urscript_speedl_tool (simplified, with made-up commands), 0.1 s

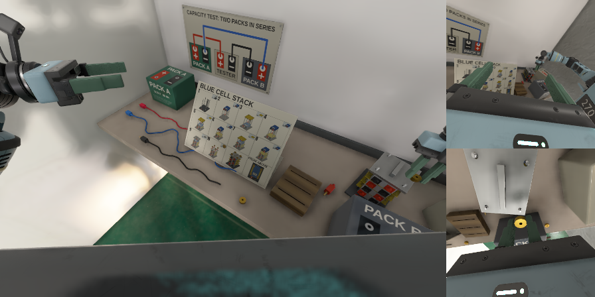R 550 449 286, -13 97 -20, 85 1 -53, 23. L -208 180 352, 93 7 35, 36 -23 -90, 110. Base. Camera 635, 0 75 66, 100 0 0

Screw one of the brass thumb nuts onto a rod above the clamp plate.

right: speedl(in_tool([0.011, 0.006, 0.081, 0.00, 0.00, 0.00]), a=5)
right: rq_move(222)
left: speedl(in_tool([0.000, 0.000, 0.000, 0.00, 0.00, 0.00]), a=5)
left: rq_move(0)
set_base([0.000, 0.000, 0.00])
